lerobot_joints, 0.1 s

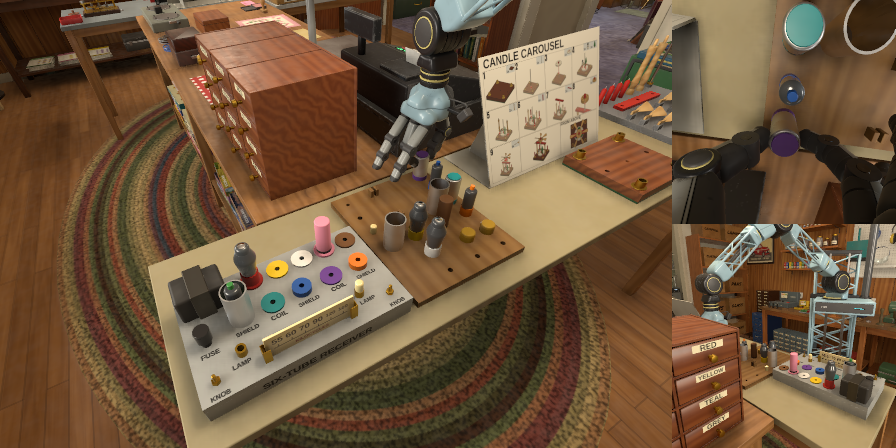R joints 47 52 13 82 -14 47 -99, 675 -489 81, 0 -1 -100, 34 94 -1, 27, tips 0 -26 175, 30 115 165, 0 25 178, -30 115 165. Torso joints 506. Camera 398 239 560, 44 -59 -68, -82 -58 -3
{"j1.pos": 46.5, "j2.pos": 52.3, "j3.pos": 13.0, "j4.pos": 81.7, "j5.pos": -14.3, "j6.pos": 47.2, "j7.pos": -98.6, "grip.pos": 18, "thumb_x.pos": 0.0, "thumb_y.pos": -25.7, "thumb_z.pos": 175.1, "index_x.pos": 30.3, "index_y.pos": 114.5, "index_z.pos": 164.7, "middle_x.pos": 0.0, "middle_y.pos": 24.8, "middle_z.pos": 178.0, "ring_x.pos": -30.3, "ring_y.pos": 115.2, "ring_z.pos": 164.7, "t1.pos": 506.2}

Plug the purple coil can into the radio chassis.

{"j1.pos": 46.5, "j2.pos": 51.1, "j3.pos": 13.2, "j4.pos": 82.0, "j5.pos": -14.1, "j6.pos": 48.1, "j7.pos": -98.6, "grip.pos": 8, "thumb_x.pos": 0.0, "thumb_y.pos": 4.3, "thumb_z.pos": 161.1, "index_x.pos": 30.3, "index_y.pos": 106.5, "index_z.pos": 169.7, "middle_x.pos": 0.0, "middle_y.pos": -23.3, "middle_z.pos": 151.4, "ring_x.pos": -30.3, "ring_y.pos": 107.4, "ring_z.pos": 170.1, "t1.pos": 506.4}
